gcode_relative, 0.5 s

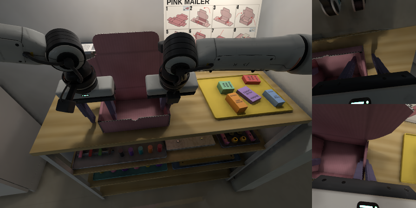R 483 -90 35, 34 0 -94, -1 -100 0, 9. L 465 121 27, 13 -1 -99, 2 100 0, 60. Head -8 48. Camera 148 -11 424, 66 -9 -74, -14 -99 0

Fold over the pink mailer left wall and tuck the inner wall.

T1 G91 G1 X0.0 Y0.0 Z0.0 A0.0 B0.0 C0.0 S0.4
T2 G91 G1 X0.1 Y-1.8 Z3.1 A-0.1 B-0.1 C0.0 S0.0
